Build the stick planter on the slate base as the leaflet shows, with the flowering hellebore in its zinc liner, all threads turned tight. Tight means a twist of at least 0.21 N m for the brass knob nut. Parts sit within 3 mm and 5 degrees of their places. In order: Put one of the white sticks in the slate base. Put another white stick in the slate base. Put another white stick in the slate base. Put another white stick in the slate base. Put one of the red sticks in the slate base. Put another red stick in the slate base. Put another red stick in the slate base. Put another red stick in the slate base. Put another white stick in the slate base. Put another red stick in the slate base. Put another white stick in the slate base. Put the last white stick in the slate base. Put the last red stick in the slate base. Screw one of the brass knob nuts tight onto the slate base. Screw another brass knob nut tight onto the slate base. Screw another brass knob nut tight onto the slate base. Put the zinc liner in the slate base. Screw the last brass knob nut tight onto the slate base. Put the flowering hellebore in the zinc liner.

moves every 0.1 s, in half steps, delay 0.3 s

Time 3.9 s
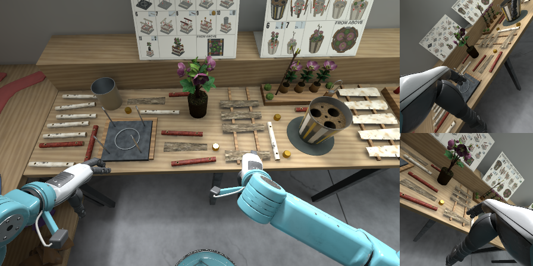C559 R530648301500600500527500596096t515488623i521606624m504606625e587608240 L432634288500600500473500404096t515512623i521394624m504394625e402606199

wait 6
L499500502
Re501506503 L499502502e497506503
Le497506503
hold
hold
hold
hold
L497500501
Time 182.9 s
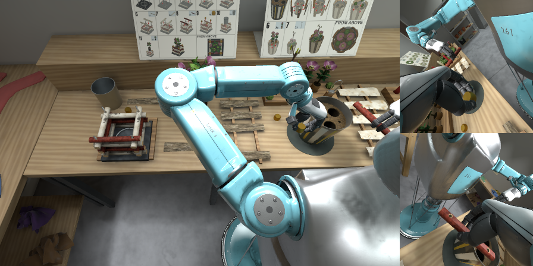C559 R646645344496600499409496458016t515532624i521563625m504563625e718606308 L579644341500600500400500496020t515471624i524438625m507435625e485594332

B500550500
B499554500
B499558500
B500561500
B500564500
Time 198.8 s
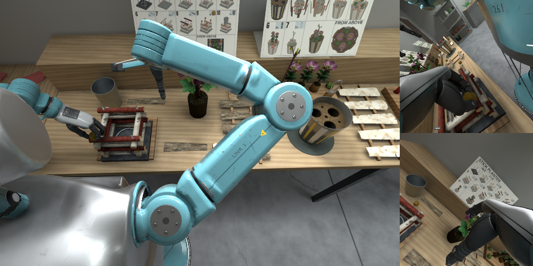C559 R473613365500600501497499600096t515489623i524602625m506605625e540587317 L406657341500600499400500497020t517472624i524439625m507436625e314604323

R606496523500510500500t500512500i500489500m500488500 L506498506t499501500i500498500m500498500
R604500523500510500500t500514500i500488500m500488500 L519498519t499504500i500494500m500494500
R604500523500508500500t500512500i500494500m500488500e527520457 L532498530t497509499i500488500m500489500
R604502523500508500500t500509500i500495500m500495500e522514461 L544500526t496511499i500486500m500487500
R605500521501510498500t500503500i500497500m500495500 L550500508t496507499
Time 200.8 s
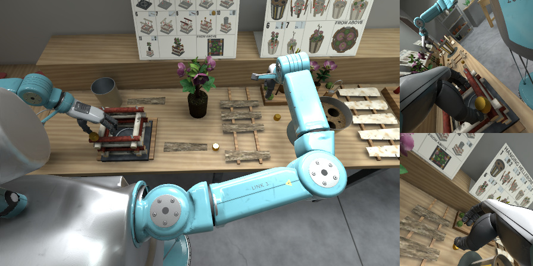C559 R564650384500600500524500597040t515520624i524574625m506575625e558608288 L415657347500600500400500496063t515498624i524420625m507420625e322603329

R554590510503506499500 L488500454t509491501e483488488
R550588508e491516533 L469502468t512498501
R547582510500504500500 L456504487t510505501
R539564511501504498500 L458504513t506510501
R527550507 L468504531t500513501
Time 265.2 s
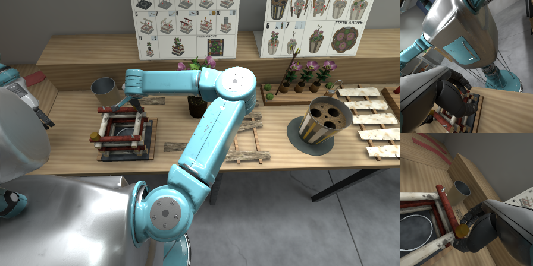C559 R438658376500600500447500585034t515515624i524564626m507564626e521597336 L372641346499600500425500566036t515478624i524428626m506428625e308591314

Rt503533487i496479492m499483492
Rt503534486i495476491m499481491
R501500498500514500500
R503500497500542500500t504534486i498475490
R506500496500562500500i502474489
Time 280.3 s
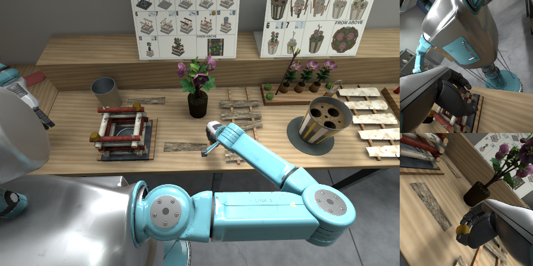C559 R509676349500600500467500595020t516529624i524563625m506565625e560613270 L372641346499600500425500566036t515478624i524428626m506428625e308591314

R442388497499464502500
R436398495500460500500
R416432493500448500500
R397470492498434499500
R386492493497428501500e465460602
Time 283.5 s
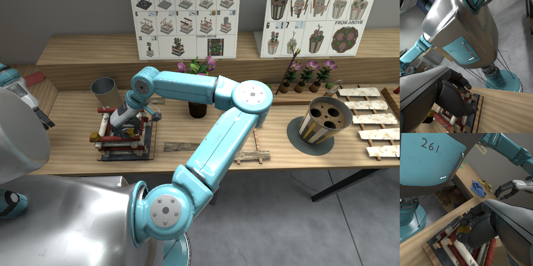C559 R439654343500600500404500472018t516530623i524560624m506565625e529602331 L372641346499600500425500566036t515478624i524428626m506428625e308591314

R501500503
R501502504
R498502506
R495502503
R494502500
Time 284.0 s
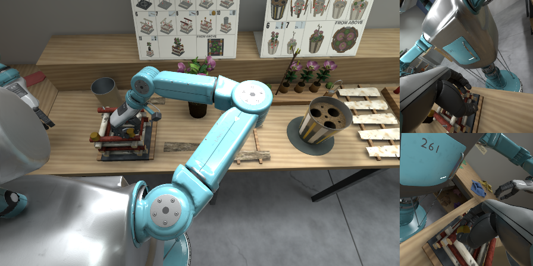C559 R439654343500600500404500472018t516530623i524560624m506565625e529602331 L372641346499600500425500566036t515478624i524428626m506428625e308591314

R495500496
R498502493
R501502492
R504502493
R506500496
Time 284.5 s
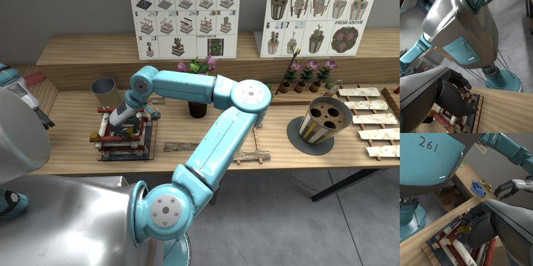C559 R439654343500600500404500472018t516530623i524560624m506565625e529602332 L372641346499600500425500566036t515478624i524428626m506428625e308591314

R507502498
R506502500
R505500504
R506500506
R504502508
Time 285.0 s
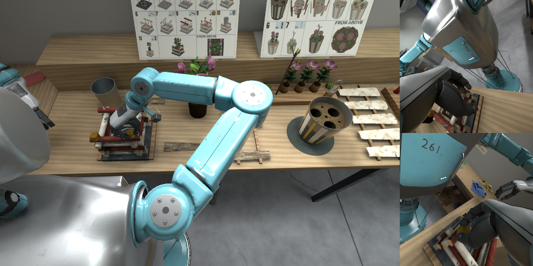C559 R439654342500600500404500472018t516530623i524560625m506565625e530603331 L372641346499600500425500566036t515478624i524428626m506428625e308591314

R501502509
R499502508
R496502505
R497502501
R499500497
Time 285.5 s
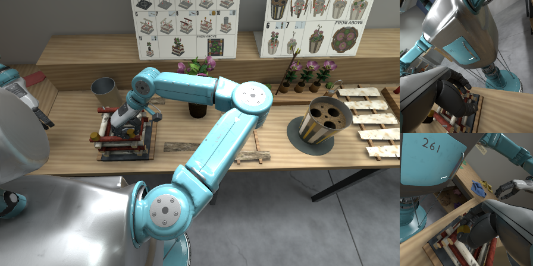C559 R440654342500600500404500471018t516531623i524561625m506566625e530603331 L372641346499600500425500566036t515478624i524428626m506428625e308591314

hold
hold
hold
R500502500
R500506500
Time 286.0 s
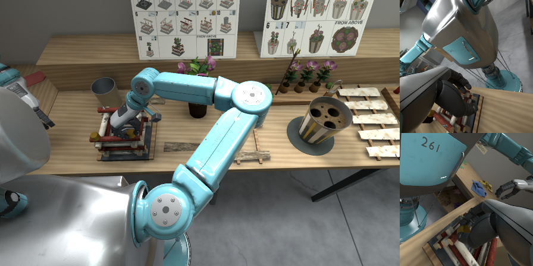C559 R439655342500600500404500472018t516530623i524561625m506566625e529603331 L372641346499600500425500566036t515478624i524428626m506428625e308591314

R500508500
R500508500
R498506499
hold
hold
hold
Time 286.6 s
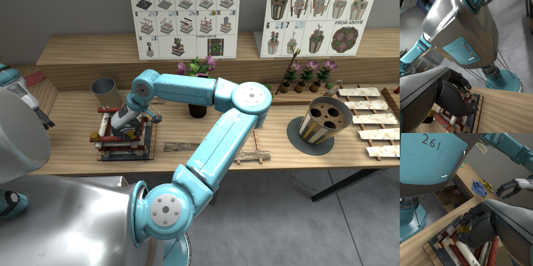C559 R439657342500600500404500472018t516530623i524561625m506566625e529604331 L372641346499600500425500566036t515478624i524428626m506428625e308591314

Lt500501500
Lt500506501i499493501m500497501
Lt500516502i499483502m500487502
Lt500526500i498472500m499475502
Lt500527498i498475497m498473500
Lt500519497i498484496m498479498
hold
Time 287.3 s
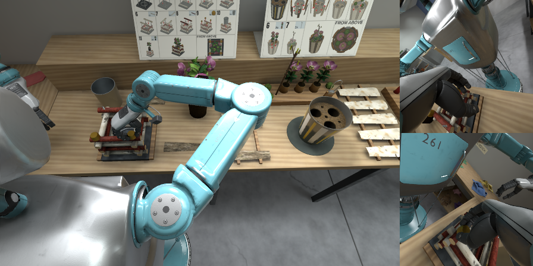C559 R439657342500600500404500471018t517530623i524561625m506565625e529604331 L372641346499600500425500566048t515484625i524420627m506424626e308591314

hold
hold
Rt501517495i499493498m500491497 L505504516500490500500t500497501i500501500m500504500
R497498503t500504499i500498499m500498499 L514508534500480500500t500491501i500507500m500510500
Rt500499500i500501500m500501500 L521514551500472500500t500489501i500508499m500512500
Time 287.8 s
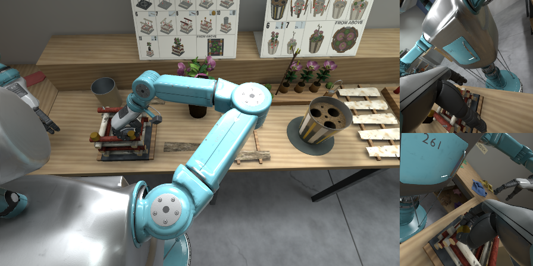C559 R439657342500600500404500471018t517530623i524561625m506565625e529604331 L372641346499600500425500566096t515512623i521399626m504394625e308591314

R497498503t500499500i500502500m500502500 L524516561500466500500t500488500i500506499m500512500
R497498503t500499499i500502500m500502500 L526516566500462500500t500489500i500507499m500512500e525500525
R494498500t499499499i500503500m500503500 L527516568503462499500t500488500i500512500m500512500e526496524
R483498482t499495500i500509500m500507500 L527516568503462499500t500487500i500511500m500512500
R471498467500498500500t498489500i500514500m500512500 L526516568502460501500t500489500i500512500m500512500
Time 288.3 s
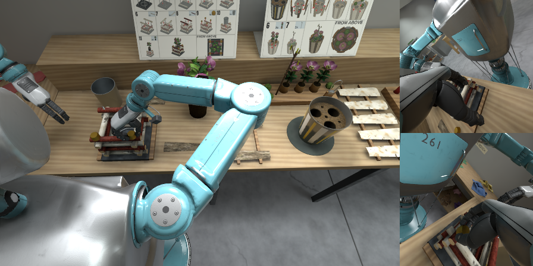C559 R439657342500600500404500472022t517527624i524562625m506566625e529604331 L376643356499600499413500550078t515500624i521408625m504407625e312592318

R460500468499494502500t498488500i500514501m500511500 L526516566502460501500t500490500i500512500m500512500
R455500476499490502500 L526516566503462499500t500491500i500512500m500512500
R455500495500486500500 L526516568503462499500t500491500m500505500e533500526
R461500514500486500500t496505500 L526518568501462498500t500491500i500506500m500505500e535498522
R479500531502486501500t491506500 L526516568503462499500t500497499i500504499
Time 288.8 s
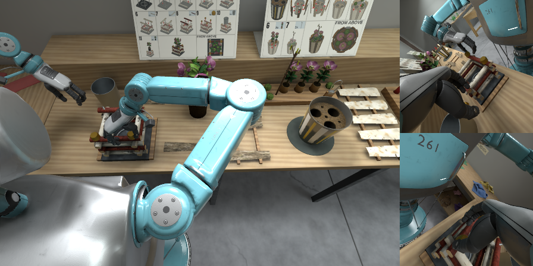C559 R434656338500600500405500470052t516509624i524576625m506578625e525603334 L384648374499600499401499516043t515483625i521424626m504426625e319593325

R497500541501486503500t489505500 L527518570502460501500t501485496i500513497m500508498
R519502538500486500500t487499500e500508500 L529518571502460501500t500499500i500501500m500501500
R537506523500486500500t492495500e515506492 L530518567500462500500t501489498i500506499m500503499
R542502500500486500500t496495500e528504486 L529516565502462501500t500505502i500494502m500498501
R536500481500486500500t500497500 L526514566502462501500t500504501i500496501
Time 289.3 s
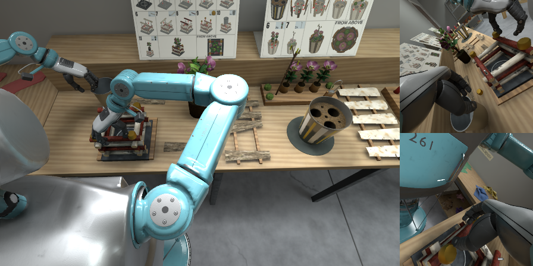C559 R427656342500600500409500458047t515518624i524580626m506580625e517605339 L391653394500600499403500476015t515468623i521440624m504437624e332594333

R524500468500486500500t503498500 L526514568502462501500
R508500458500486500500t506501501 L527516564503462499500m500499500
R488500460500486500500t507504501 L522512552503468499500
R473500468498488499500t508508501 L515508537502478501500
R461500485498488499500t505512500 L506504519502488501500
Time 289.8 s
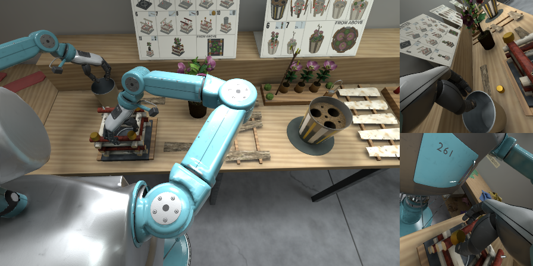C559 R435657339500600501415500447057t508507624i524580626m506580625e523606336 L399657412500600499417499444021t515471624i521435626m504435625e347597339

R461500504500486500500t500513500
R471500524500486500500t495510499
R488502536500486500500t492504500 L499502502
R509502535500486500500t494500500e492502504
R526502528502488501500t496496500e508500496
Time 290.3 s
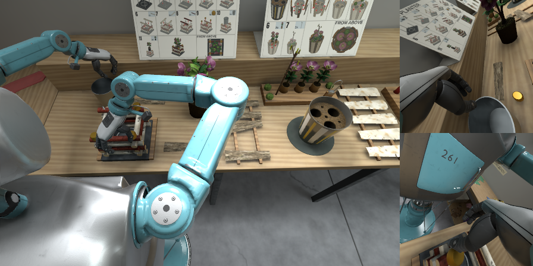C559 R429656334500600500422500437048t521517624i524580626m506580625e514607340 L402658419500600500426500433022t515472624i521435626m504435625e353599340

R539500511500488500500t499494500e522500491
R542502493500488500500t501491501
R536502474500488500500t505491501i500501500
R524500460500488500500t508495501
R502500456498486499500t510500501
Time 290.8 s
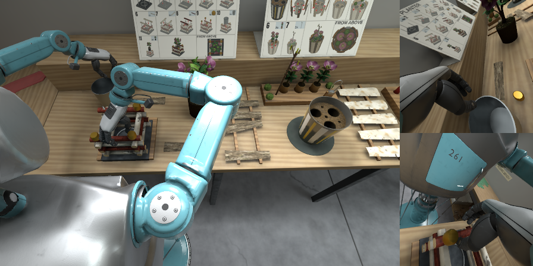C559 R433657341500600500430500428046t508519623i524580626m506580625e516608339 L401659419500600500426500433022t515472624i521435626m504435625e353599341

R482500460498486499500t508505501
R466500476498488499500t504508500
R462500493500488500500t499510500
R468500514500486500500t495509500
R477500530500486500500t493504500e464498513
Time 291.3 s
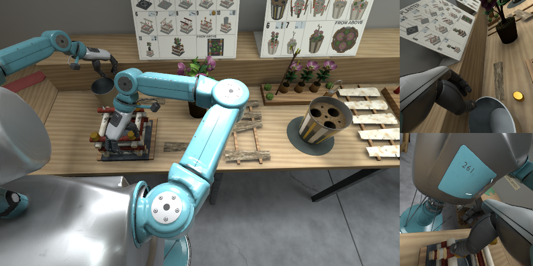C559 R435657332500600500440500420059t521506625i524580626m506580625e515609340 L402659419500600500426500433022t515472624i521435626m504435625e353599341

R495502539500486500500t491499500e478496507
R517504537502486501500t491494500
R535504522500488500500t494490500
R544502507500488500500t498488501
R542502487500488500500t503490501
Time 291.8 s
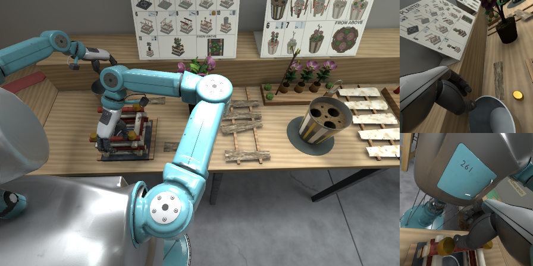C559 R430656336500600500449500414042t518523624i524580626m506580625e508608343 L401659419500600500426500433022t515472624i521435626m504435625e353599340

R532500469500488500500t507495501
R513500460501488498500t509500501
R495500458501488498500t508505500
R475500468498486499500t504509500
R466500482498488499500t500511500e464496513
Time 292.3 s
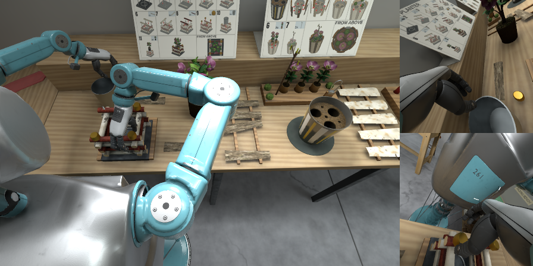C559 R439657336499600500460500408061t511504624i524580626m506580625e513609340 L402659419500600500425500433022t515472624i521435626m504435625e353599341

R473500493500492500500t495510500e469494511
Re488496504
Rt491501500
Rt494499500
R497502501t495498500 L500502500
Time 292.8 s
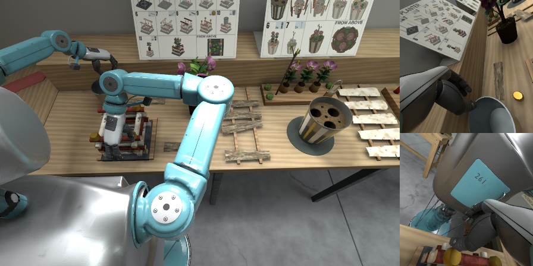C559 R435657330501600500468500405050t523515624i524580626m506580625e508609342 L402659419500600500425500433022t515472624i521435626m504435625e353599340

R487502513t497497500 L499514502
R479502525t498496500 L499528502
R490502537499498502500t499494500 L499534502
R508502539t501494500 L499534502t500497500i500503500m500502500
R526502528500500500500t503495500 L502530501t500495500i500506500m500505500
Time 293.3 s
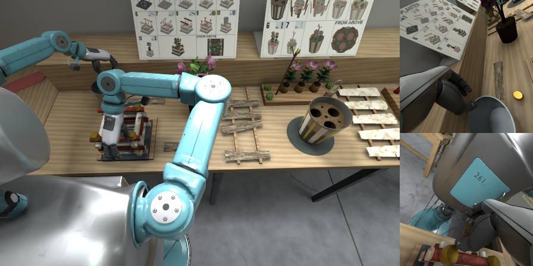C559 R433657332500600500469500405047t513518624i524580626m506580625e505609343 L402661419500600500425500433022t515472624i521435626m504435625e353601341

R538500513t504497501 L502524501
R539500492 L500514500t500496500i500506500m500505500
R532500473t507501501e536494487 Lt500496500i500506500m500505500
R513500460t505504500e524492491 L501500498t500496500i500506500m500505500
R493500458t503507500 Lt500496500i500507500m500505500
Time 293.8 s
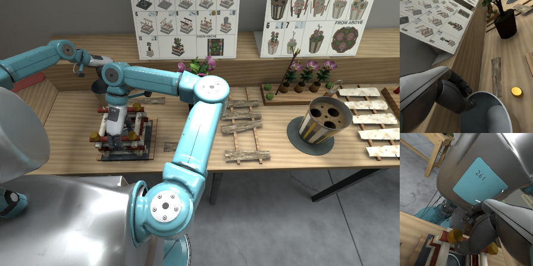C559 R437657339499600500470500405056t511509624i524580626m506580625e509610342 L401669419500600500426500433013t515467624i521440626m504439625e353606341

R472500469t500507500 Lt500496500m500505500
R460500487t498505500 Lt500496500i500502499m500505500
R461500510t495503500
R467500529t494499499 Lt501486495i499513495m500504498
R487502540t494496500 Lt503471486i498521490m501508495
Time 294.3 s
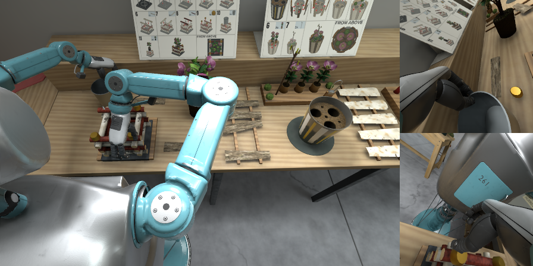C559 R437657330500600500470500405051t521514625i524580626m506580625e509610342 L402669419500600500426500433001t516462624i521447626m504446625e353605341

R507502542t495493500 Lt505461477i497527485m501511492
R528502531t499492500e516496495
R539502515t501493500e533494490 Lt506462478i497528485m500512493
R542502493t505494500
R534500474t507498501 Lm498513493
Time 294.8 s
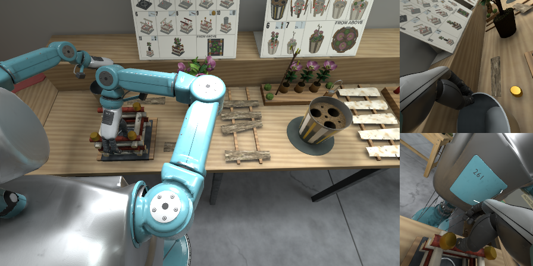C559 R432657337500600500470500405047t512518624i524580626m506580625e504610344 L401669419500600500426500433000t515461624i521450625m505449625e353605341

R515500461t508502501
R493500458t506507501
R473500468t503510500
R461500485t499511500
R459500507t495509500
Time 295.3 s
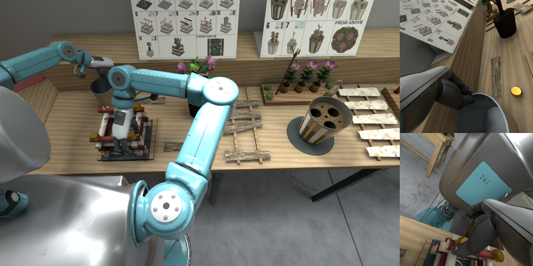C559 R440658333500600500470500405061t517504624i524580626m506580625e512610341 L402669419500600500426500433000t515461624i521451625m507448625e353606341

R466500526t492504500
R485502539t491498500e477494507
R507502542t493494500 Lt508461478i497526486
R528502537t496491501
R540502526t502499501i500497500m500497500
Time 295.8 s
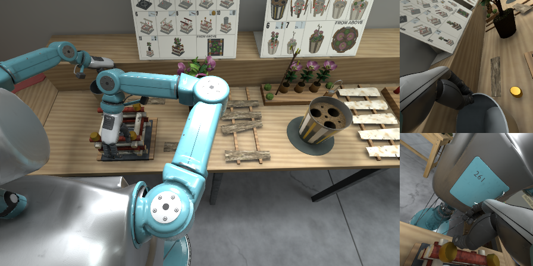C559 R432657332500600500469500405044t519522624i524580626m506580625e505610343 L401669419500600500426500433000t515461624i521451625m507448625e353606341

R532502517t505502501i500494500m500495500
R517502512t507502500
R506502508t505500500i500494500m500495500
R502502507t502499500i500494500m500495500
R504502508t501499500i500494500m500495500
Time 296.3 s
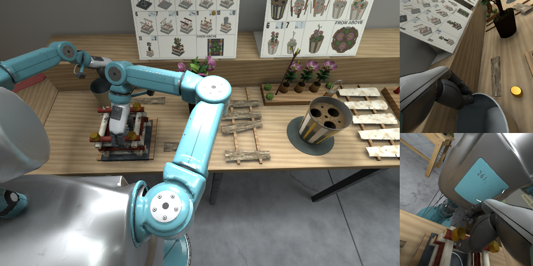C559 R438658341500600500470500405044t511518625i524576626m506577625e508610342 L402669419500600500426500433000t515461624i521451625m507448625e353605341

R504502508i500494500m500495500
Ri500493500m500495500
R499500502i500493500m500495500
Ri500493499m500495500
Ri499498499m500495500 Lt509461477m499514493
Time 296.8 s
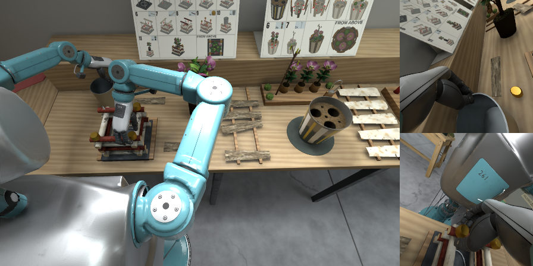C559 R439658343500600500470500405036t515517624i524568626m506570625e508610342 L402669419500600500426500433000t515461624i521451625m507448625e353606341

Ri499499499m500495500
Rt500502500i499497499m501500500 Lm500512493
Rt501512498i499492498m500496498 Lm503508496
Rt502526494i498485496m500490495
Rt503537487i496479492m499483491 Lm502509495
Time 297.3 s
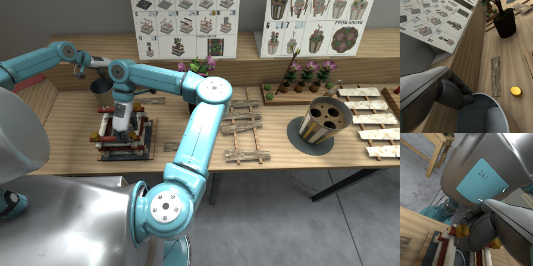C559 R439658343500600500470500405032t515517624i524565626m506564626e508610342 L402669419500600500425500433000t515461624i521451625m502450624e353606341

Rt503534486i496478491m499483491 Lm501510494
R501500503500506500500t504535486i496476491m499481491
R501498503502528501500
R503498503503552499500e546492482
R503498503501566498500t506535485i493481492m497479490
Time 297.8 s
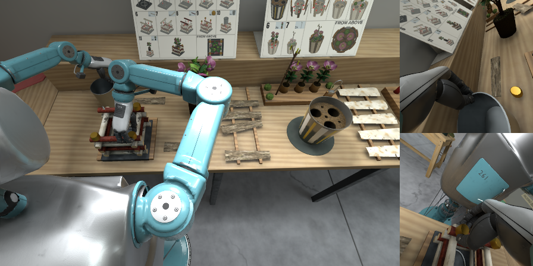C559 R439658343500600500470500405020t515527623i524563626m506562625e508610342 L402669419500600500426500433000t516461624i521450625m503449625e353606341

R503498505500568500500
R501500504502568501500e556488472
R501498504502570501500t509534485i493481491
R501498504500570500500
R501498503500568500500
